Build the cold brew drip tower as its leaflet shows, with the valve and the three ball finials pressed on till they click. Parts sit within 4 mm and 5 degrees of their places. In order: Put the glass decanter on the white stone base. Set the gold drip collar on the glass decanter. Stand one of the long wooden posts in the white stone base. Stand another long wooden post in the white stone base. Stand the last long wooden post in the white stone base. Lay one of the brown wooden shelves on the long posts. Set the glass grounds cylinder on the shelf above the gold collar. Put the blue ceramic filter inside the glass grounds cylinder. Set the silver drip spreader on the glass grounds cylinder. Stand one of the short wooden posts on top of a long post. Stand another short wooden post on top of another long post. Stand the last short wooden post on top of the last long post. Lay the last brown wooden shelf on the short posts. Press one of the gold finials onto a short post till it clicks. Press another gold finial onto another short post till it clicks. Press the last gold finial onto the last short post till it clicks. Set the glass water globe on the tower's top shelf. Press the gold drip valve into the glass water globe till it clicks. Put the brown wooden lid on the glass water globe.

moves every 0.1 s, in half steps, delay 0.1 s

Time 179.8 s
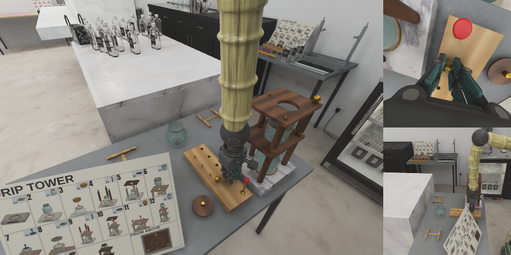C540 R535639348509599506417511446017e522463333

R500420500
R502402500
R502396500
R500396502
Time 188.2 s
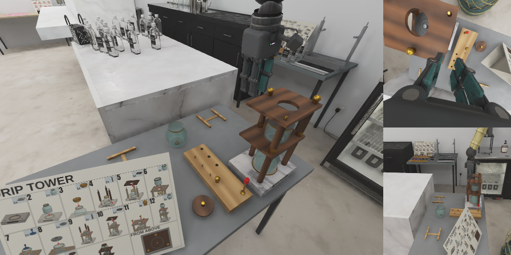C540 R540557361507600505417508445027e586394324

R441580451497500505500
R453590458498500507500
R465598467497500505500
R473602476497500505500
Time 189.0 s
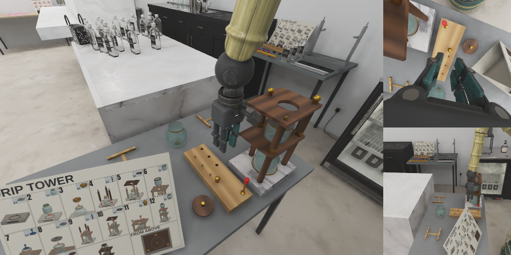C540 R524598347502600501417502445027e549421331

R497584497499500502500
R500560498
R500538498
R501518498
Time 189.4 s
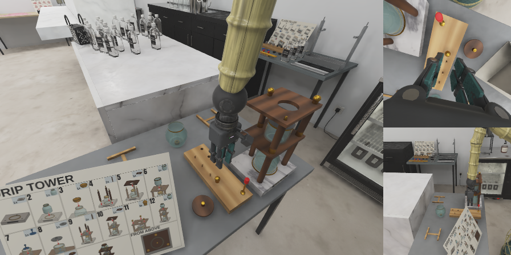C540 R523615346501600500416500445027e538438336

hold
R500498500
hold
R500500500
R500510500
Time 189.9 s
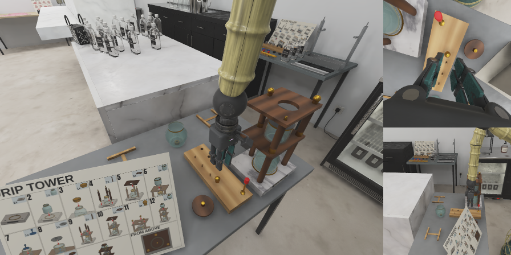C540 R523615346500600500416500445027e537439336

R498522499
R498542499
R498558500
R500568500
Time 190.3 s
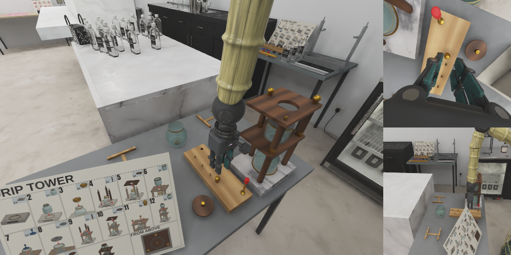C540 R523622346500600500416500445027e535444337

R500568498
R500558498
R500546500
R502532500
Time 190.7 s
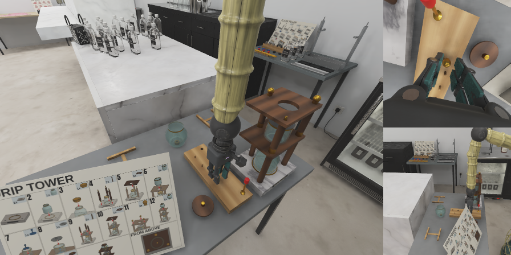C540 R523636346501600500416501445027e529457339

R501522498
R500510500
hold
hold
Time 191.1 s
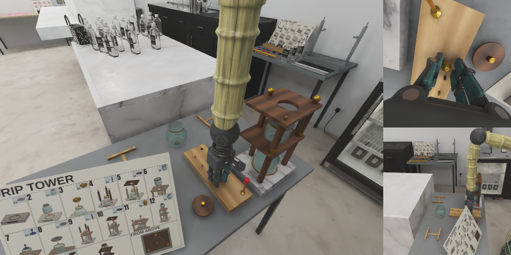C540 R523640346500600500416500445027e527463340

R500500498500498500473
hold
hold
hold
hold
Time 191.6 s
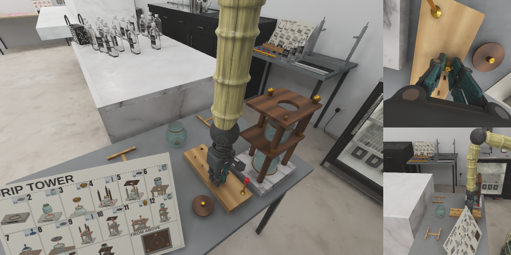C540 R523640346500600500417500445017e527463340

hold
R500486500
R500468500
R502442500
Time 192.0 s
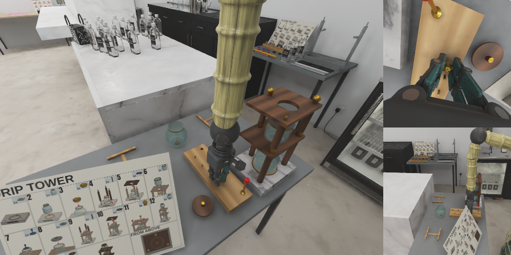C540 R523638346500600500417500445017e527462340

R504420499
R508406500500502500500
R512400499
R518398500
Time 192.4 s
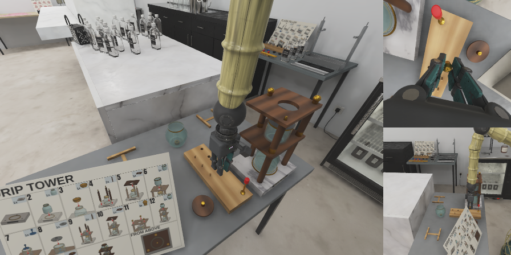C540 R524618346500600500416500445017e536441337

R520398499
R524398498e573408488
R527398500
R527400500
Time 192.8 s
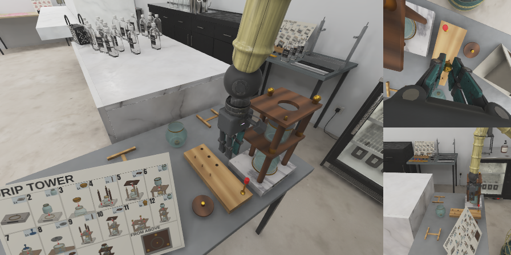C540 R530595346500600500416500445017e552420333

R527400500
R531400499
R537402499
R546406501
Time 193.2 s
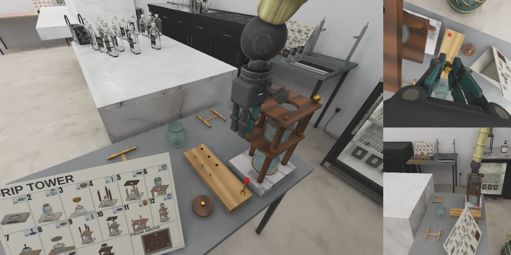C540 R535576346500600500417500445017e566406329

R552412504
R565430507e601450482
R578452508e592462488
R578480508e567478496
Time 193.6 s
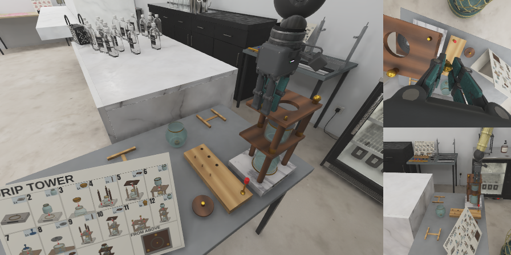C540 R549559346499600500417499445017e589392323

R570502508e538492503
R545516506e504502507
R519522502e484508510
R504516501e483508506
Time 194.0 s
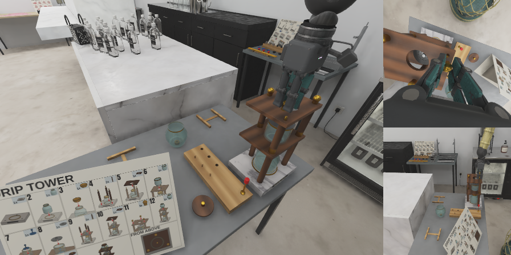C540 R561560347499600500417499445017e599390324

Re494504501
hold
hold
hold
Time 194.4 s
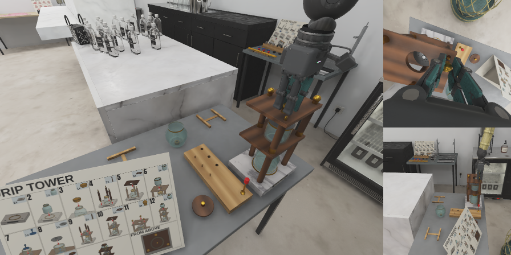C540 R562561348500600500417500445017e597391325

R499500496
R502502493
R504504493
R506504492
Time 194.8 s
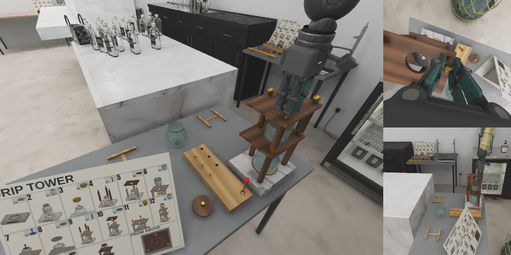C540 R562562347500600500417500445017e597391325

R504504493
R502506493
R501508496
R501508498
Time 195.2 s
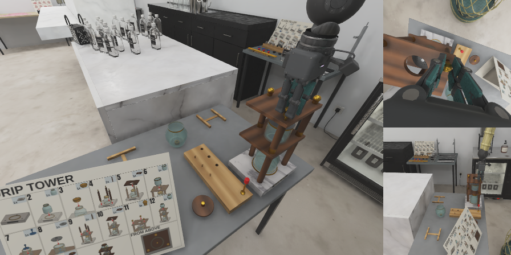C540 R563563346500600500417500445017e595391325

R500508500
R500508500
R500508498
R500508498
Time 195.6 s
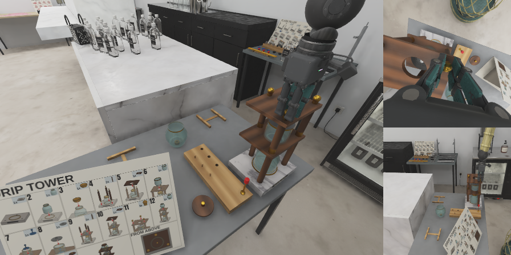C540 R563565345500600500417500445017e593393326

R500508498
R500498500
hold
hold
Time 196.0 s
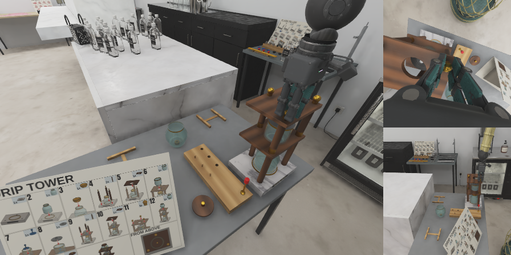C540 R563565345500600500417500445017e592393326

R500500498
hold
hold
R500500500
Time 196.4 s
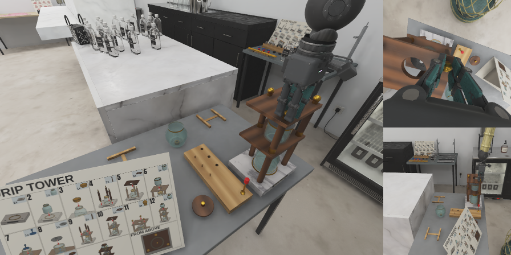C540 R563565345500600500417500445017e592393326

R500502500
R500506500
R500510500
R500514500
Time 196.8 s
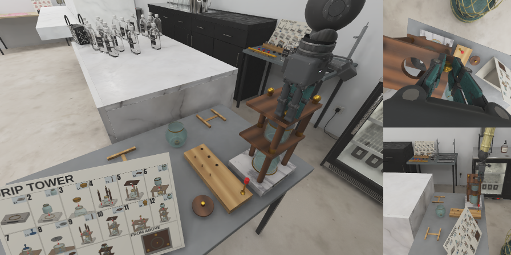C540 R563565345500600500417500445017e592393326

R500516500
R500518500
R500500500
hold
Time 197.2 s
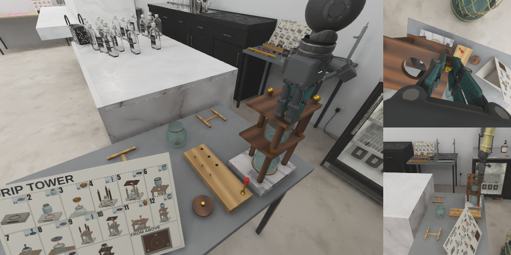C540 R563566345500600500417500445017e592393326

hold
hold
hold
hold
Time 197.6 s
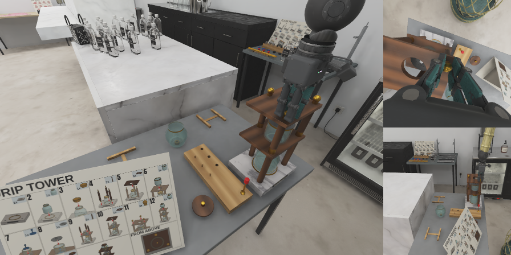C540 R563566345500600500417500445017e592393326

R500498500
R500496500
hold
R500496498
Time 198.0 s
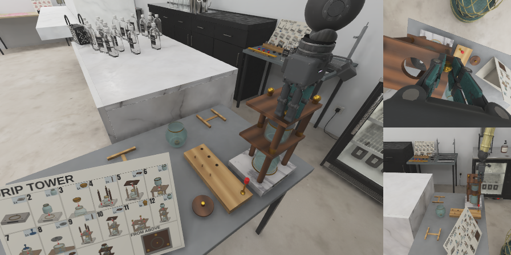C540 R563565346500600500417500445017e593393326

hold
hold
R500500500
R500502500500500500513
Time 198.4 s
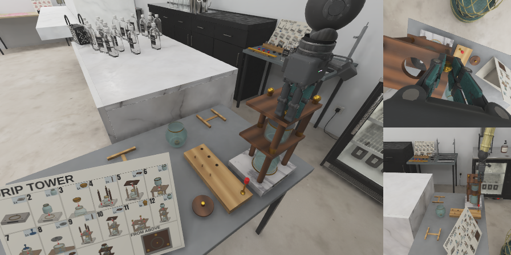C540 R563565345500600500417500445017e592392326

hold
hold
hold
R500500498
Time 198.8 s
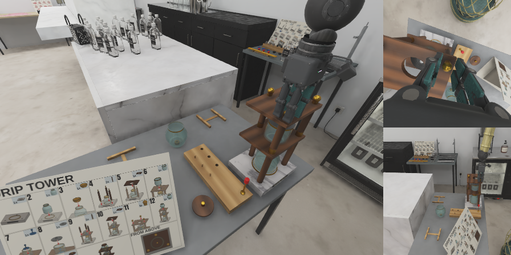C540 R563566345500600500417500445031e592393326

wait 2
R500486498
R500470500
R498450500
R489440505500502500540
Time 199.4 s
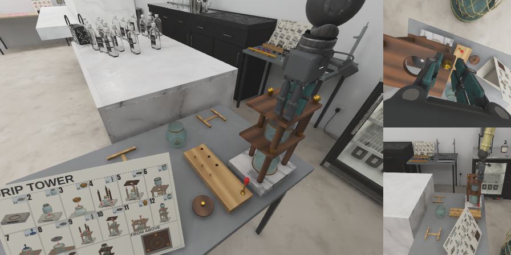C540 R563563346500600500417500445031e595391324

R466452523500502500540
R442474539500500500540
R422500552500500498540
R415516558500500498525e454536546
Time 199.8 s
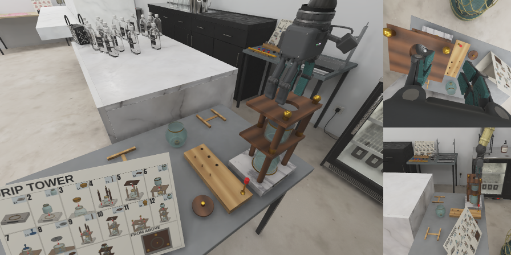C540 R556552350500600500416500445073e602388321

R415526556
R419530555
R421538554
R418544553
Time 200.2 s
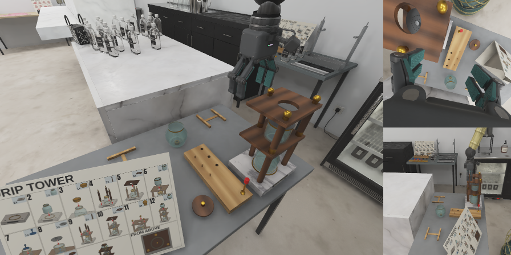C540 R538557363501600500416501445098e591397332

R422550550
R426554549
R427556549e447566546
R429560548e449570543
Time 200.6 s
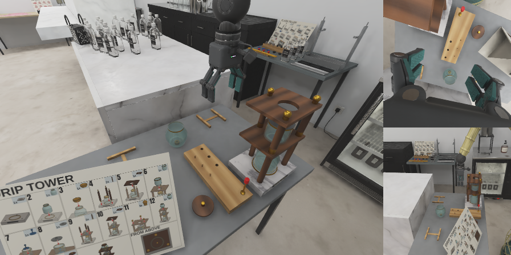C540 R520568375501600499416501445098e576410341

R431564546
R432568543
R434568541
R436570540
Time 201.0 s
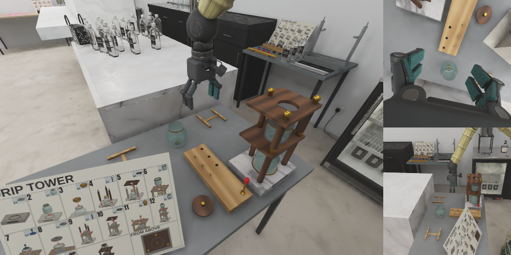C540 R503584387501600499416501445098e561430351

R436572542501498504500
R438576540
R442578539
R443578537502500501500
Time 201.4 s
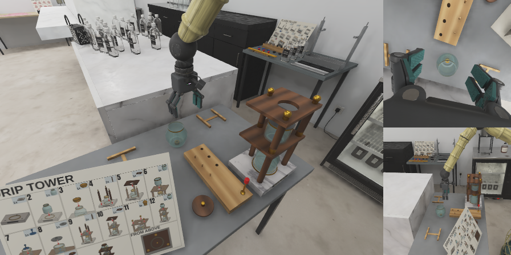C540 R491597395501600499416500445098e554445356

R452572530
R462564522
R479548513e486554512
R491532504
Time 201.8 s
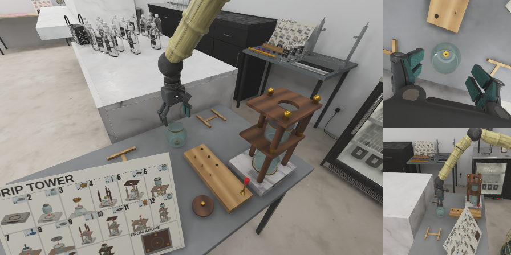C540 R480615403501600499416501445098e545467360

R498516500
hold
hold
hold
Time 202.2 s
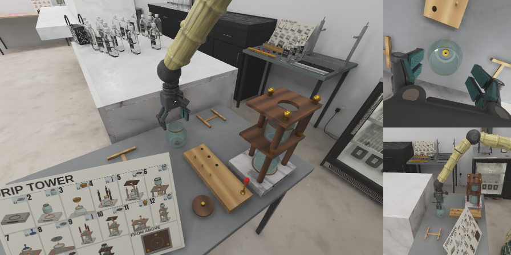C540 R479618403500600500416500445098e544469360

R502508501
R505518505
R505526505
R505530505
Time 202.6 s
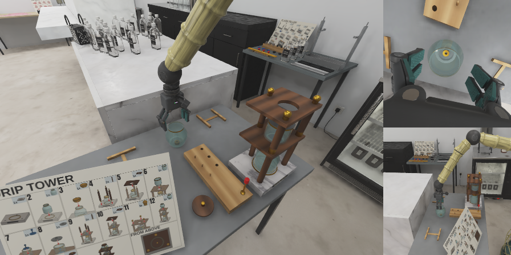C540 R480620404500600500416500445098e544470360

R505526503
R502518500
R500508498
R500502498
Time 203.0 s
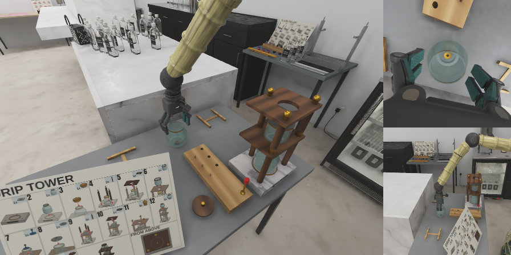C540 R481625405500600500416500445098e543475361

hold
R500498498500500500460
R500500498500500500460
R500500500500500500460
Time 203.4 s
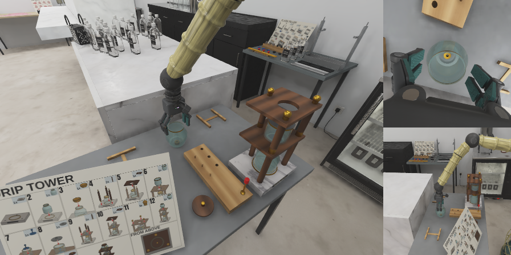C540 R481626404500600500416500445094e543475361

R500498500500500500460
R501502498500500500490
R500500498500500500490
R500500498500500500490
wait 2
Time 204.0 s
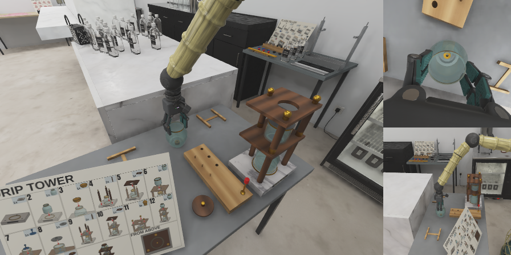C540 R481626404500600500416500445072e543475361

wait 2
R500486500
R502470500
R509446496
R520426491
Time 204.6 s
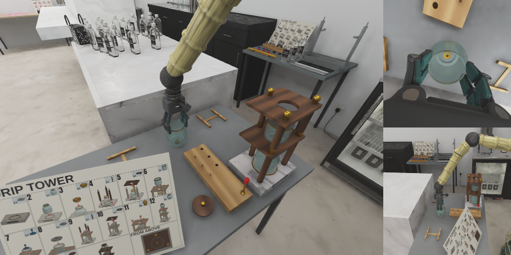C540 R481623405500600500416500445072e544473361

R534410486
R544404479
R550402477e549402488
R552402477e554406487
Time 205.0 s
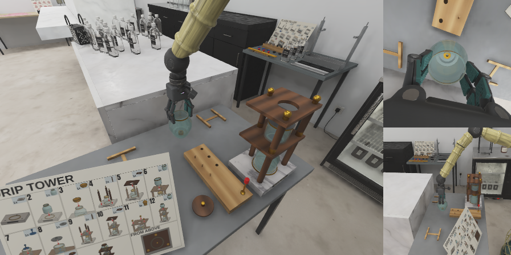C540 R489603401499600500416500445072e554449358

R554404477e555410482
R554406477e556412478
R556406476e558414476
R555406474e561418473
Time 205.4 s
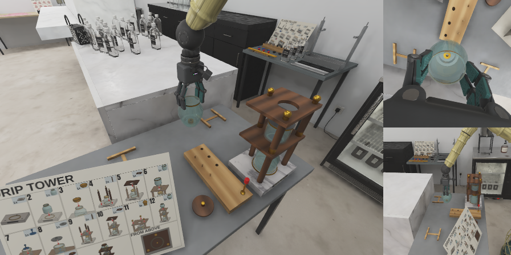C540 R501583396499600500417500445072e566429354

R556406476e565420470
R558408476e566424467
R561410473e570428466
R563412472e573432464
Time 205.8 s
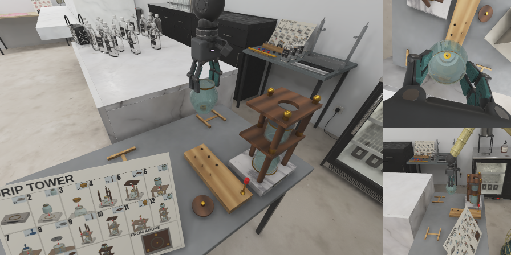C540 R511565391499600500417499445072e577416348

R567416471e577434461
R569418469500502498500e580438458
R572424468
R578428466
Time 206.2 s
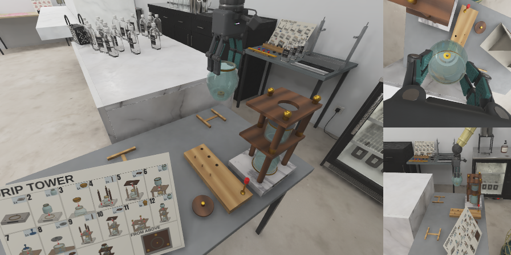C540 R528545383499600500416500445072e599398337

R584436463
R589446462
R595462460e586464454
R597476460e573468451
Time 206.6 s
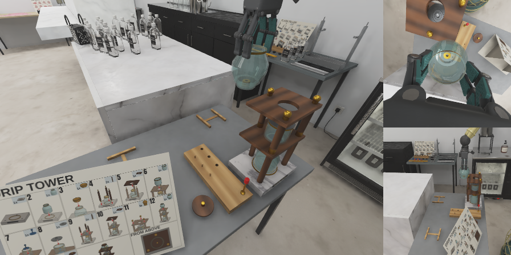C540 R546533375499600500416500445072e618388326

R589492462e513462425
R582502466e458458403
R571516468e451472427
R557534472
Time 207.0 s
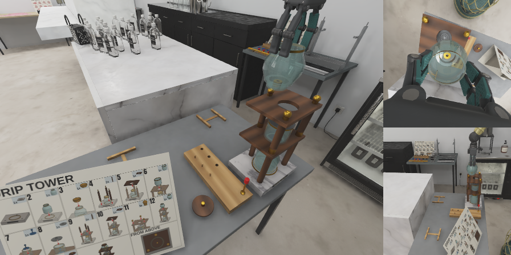C540 R564532368499600499417499445072e618382313

R543544483
R524540496
R506526501
hold
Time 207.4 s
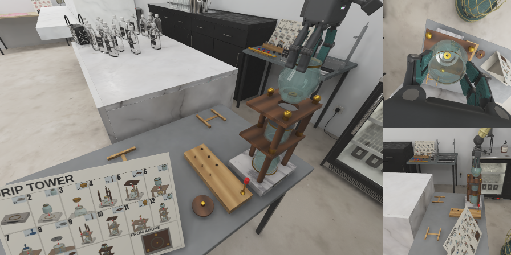C540 R573541364500600500416500445072e614382312

hold
hold
hold
hold
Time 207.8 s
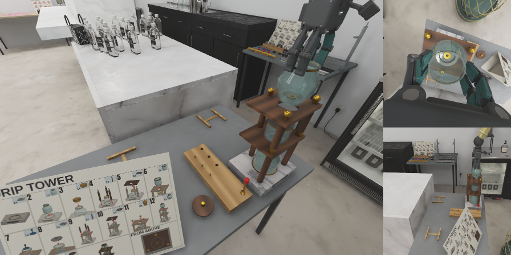C540 R573542364500600500416500445072e613382313

hold
R498498499
R500498498
hold
